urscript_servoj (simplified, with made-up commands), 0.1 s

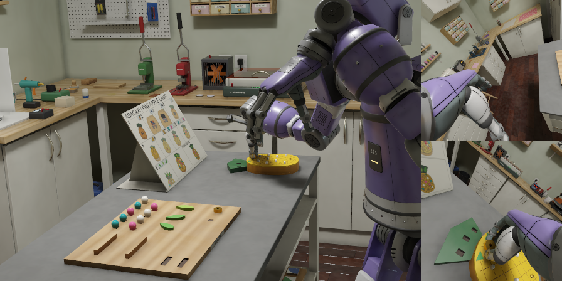R joints -8 38 71 73 2 -80 55, 13 -771 914, 1 0 -100, -52 -85 0, 16, tips 14 31 124, 24 63 125, 5 61 124, -10 40 60. L joints 89 52 -34 119 70 -114 48, 427 235 1281, 0 0 -100, -100 0 0, 96, tips 15 12 123, 21 -106 124, 4 -106 125, -13 -107 122. Torso joints 519. Base. Camera 954 1235 1569, -35 -90 -26, -93 37 -4
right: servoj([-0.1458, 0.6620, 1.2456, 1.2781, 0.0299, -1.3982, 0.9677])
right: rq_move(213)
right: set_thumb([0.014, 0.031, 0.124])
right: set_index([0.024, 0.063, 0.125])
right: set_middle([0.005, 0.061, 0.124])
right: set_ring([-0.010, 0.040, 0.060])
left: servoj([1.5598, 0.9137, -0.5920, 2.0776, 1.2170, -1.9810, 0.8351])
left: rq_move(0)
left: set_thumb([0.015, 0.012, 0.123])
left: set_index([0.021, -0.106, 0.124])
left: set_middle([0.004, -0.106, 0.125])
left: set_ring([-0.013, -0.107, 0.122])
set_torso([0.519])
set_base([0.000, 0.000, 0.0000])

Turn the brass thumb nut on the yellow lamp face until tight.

right: servoj([0.0508, 0.7858, 1.1694, 1.0409, -0.1963, -1.5884, 1.3354])
right: rq_move(253)
right: set_thumb([0.019, 0.052, 0.117])
right: set_index([0.022, 0.051, 0.121])
right: set_middle([0.006, 0.054, 0.121])
right: set_ring([-0.010, 0.041, 0.058])
left: servoj([1.5600, 0.9121, -0.5929, 2.0769, 1.2166, -1.9813, 0.8360])
set_base([0.000, 0.000, -0.0004])
